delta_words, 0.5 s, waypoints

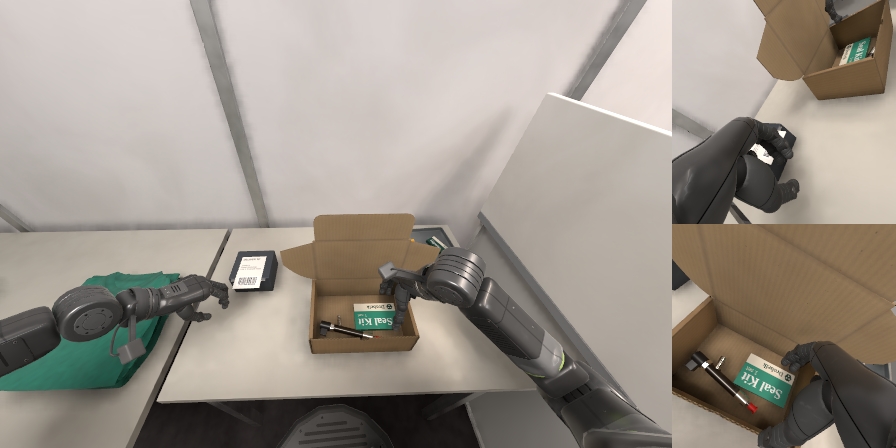R 131 504 260, -21 95 -23, -2 23 97, 86, tips 15 -4 124, 24 97 125, 7 97 125, -10 41 64, -22 40 57. L -294 523 261, 12 98 13, -67 18 -72, 26, tips 15 -26 124, 24 -67 125, 6 -67 125, -10 -40 66, -22 -39 59. Base. Camera 644, 0 68 74, 100 0 0

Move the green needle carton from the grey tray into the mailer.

R right 97 up 1 away 21 tipnear 11 cw 23 tipleft 9 open 1t500500500m500500500r500499501l500499501 L right 1 up 1 tipaway 0 open 1t501500500i500500500m500500500r500500500l500500500 B500500500
